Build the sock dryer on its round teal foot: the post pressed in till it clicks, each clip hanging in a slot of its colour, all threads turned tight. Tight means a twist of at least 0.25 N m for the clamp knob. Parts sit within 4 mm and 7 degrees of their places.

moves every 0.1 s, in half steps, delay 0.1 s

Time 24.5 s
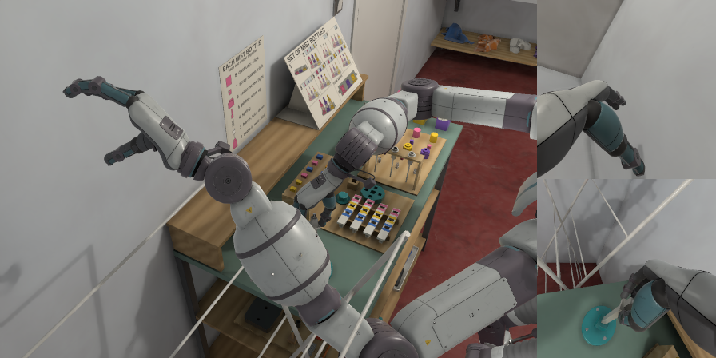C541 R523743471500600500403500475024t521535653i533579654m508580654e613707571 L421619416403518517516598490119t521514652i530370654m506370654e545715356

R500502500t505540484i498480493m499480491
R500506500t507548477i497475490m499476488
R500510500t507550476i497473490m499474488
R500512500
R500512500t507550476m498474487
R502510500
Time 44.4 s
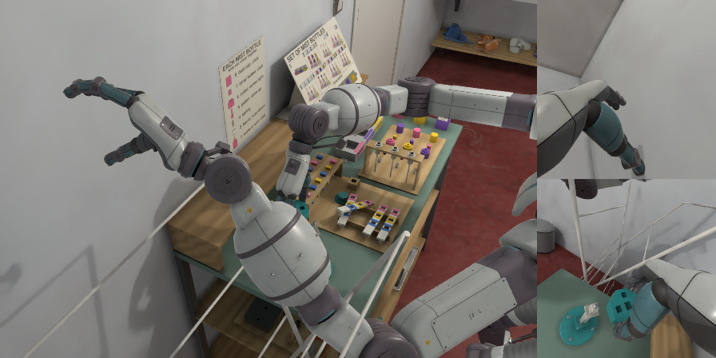C541 R509734474498600501449500414074t521509653i534603654m509603654e607702565 L421619416403518517516598490119t521514652i530370654m506370654e545715357

R557508489500498502500
R557506491
R547508490e521506525
R532512494500500502500e515504519
R516512495e509506510
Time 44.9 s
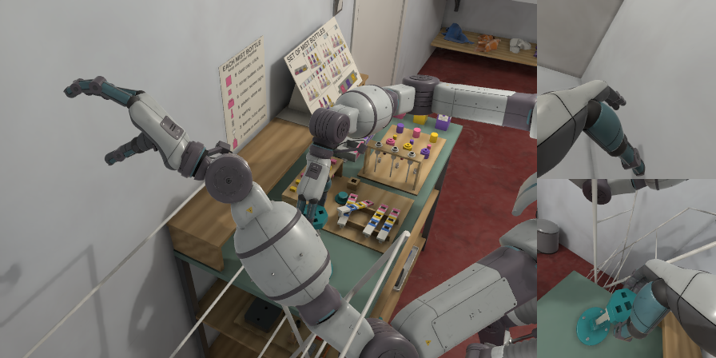C541 R522736471497600501449499414074t521509653i534603654m509603654e613704572 L421619416403518517516598490119t521514652i530370654m506370654e545715356

R506512498e504506502
R500506500498500498500
Rt500517499m500492499
hold
hold
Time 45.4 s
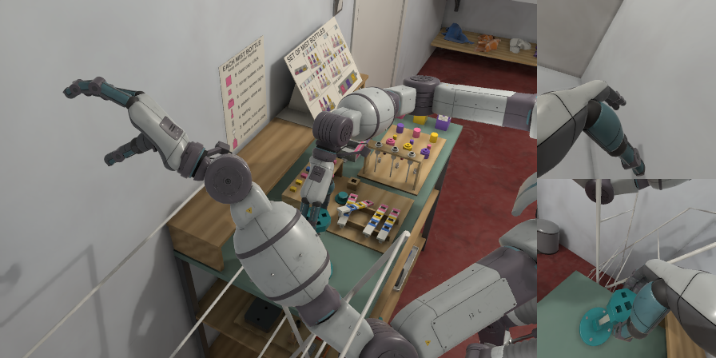C541 R524738471497600500449498414074t521509653i534603654m509603654e614706574 L421619416403518517516598490119t521514652i530370654m506370654e545715356

hold
R500502498
R498506498
R498510498
R498510498
R498508498
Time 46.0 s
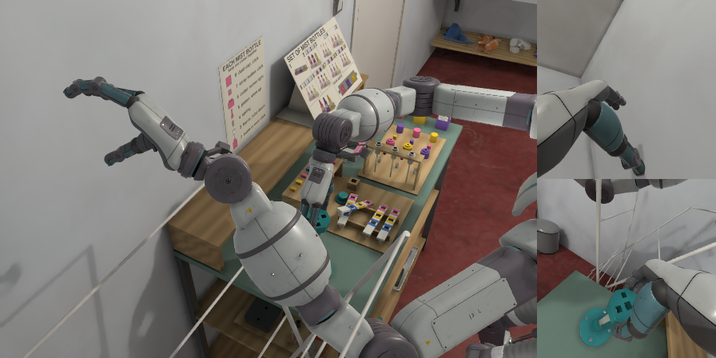C541 R523740471497600500449498414074t521509653i534603654m509603654e614706573 L421619416403518517516598490119t521514652i530370654m506370654e545715357

R500508500
R502508502
R502508502
hold
hold
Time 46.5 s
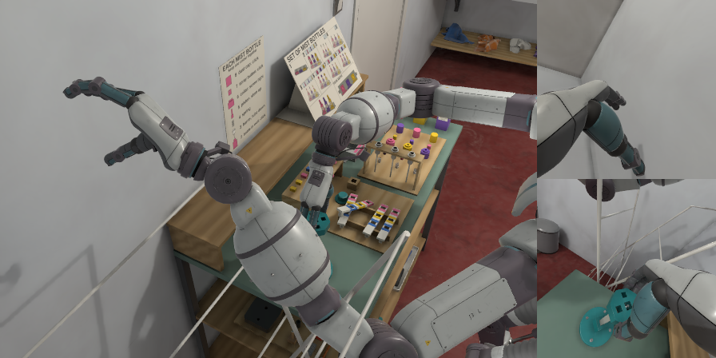C541 R523742471497600500449498414074t521509653i534604654m509603655e614708573 L421619416403518517516598490119t521514652i530370654m506370654e545715357

hold
R500508500
R500518500
R500520500
R500516500
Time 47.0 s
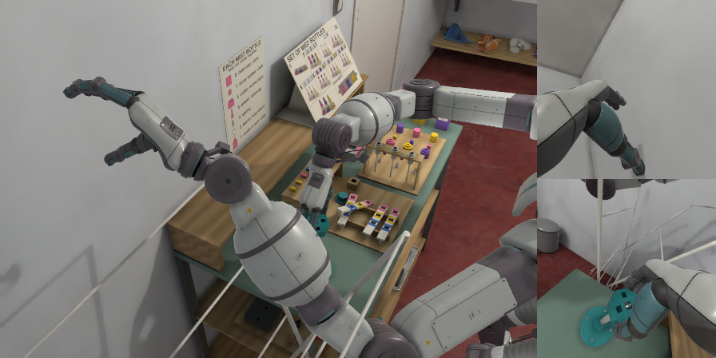C541 R523744471497600500449498414074t521509653i534604654m509603655e615709573 L421619416403518517516598490119t521514652i530370654m506370654e545715357

R502510500
R502506500
hold
hold
hold
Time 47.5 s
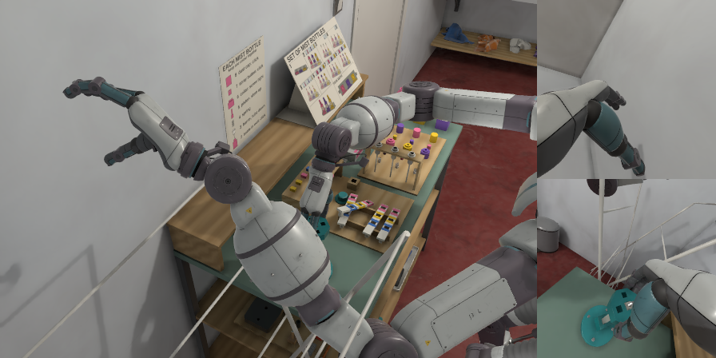C541 R523747471497600500449498414075t520508653i534604654m509604655e615710573 L421619416403518517516598490119t521514652i530370654m506370654e545715357

Rt501509500i500496500m500495499
Rt499500500i500499500m500499500
Rt500499500i500501500m500501500
hold
Rt501500500i500501500m500501500
Rt500499500i500501500m500501500
Rt500495500i500505500m500505500
Rt500495500i500508500m500508500
Rt501497500i500505500m500505500
